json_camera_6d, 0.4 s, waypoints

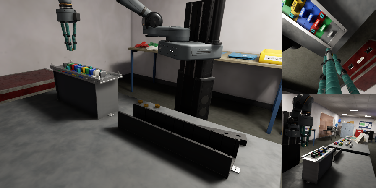R -395 -260 1018, -1 93 36, -74 23 -63, 23. Base. Camera 408, 2 -93 -36
{"arm": {"position": [-0.395, -0.260, 1.018], "rotation": [0.668, 0.274, -0.692, -0.744, 0.234, -0.625], "gripper": 0.023}, "base": [0.000, 0.000, 0.000]}

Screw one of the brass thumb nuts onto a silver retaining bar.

{"arm": {"position": [-0.404, -0.248, 1.027], "rotation": [0.668, 0.282, -0.689, -0.744, 0.230, -0.627], "gripper": 0.000}, "base": [0.000, 0.000, 0.000]}
